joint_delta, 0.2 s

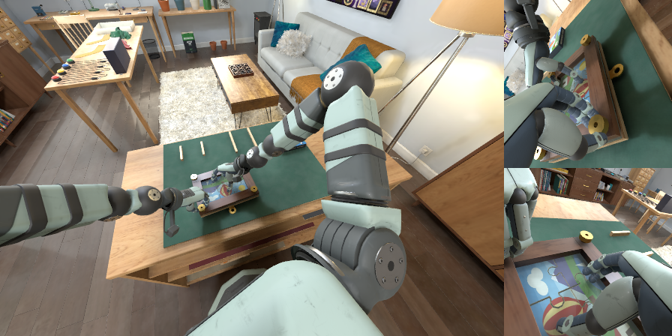R joints 128 35 11 119 -13 7 -36, 468 -137 46, -12 42 -90, 95 33 3, 60, tips 13 3 104, 20 76 105, 5 76 105, -8 34 55. L joints 130 0 25 112 -15 -3 -62, 418 -33 59, 1 -2 -100, -20 98 -2, 17, tips 11 -25 104, 18 -55 106, 4 -52 105, -9 -36 47. Torso joints 674. Base. Head -34 52. Camera 115 -42 600, 51 -34 -79, -56 -83 0

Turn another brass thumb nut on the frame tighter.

R492493500495511494511499t500500500i500500500m497498502r500501500 L501500500501499495499483t495472487i499520492m500514493r500500500 B500500500
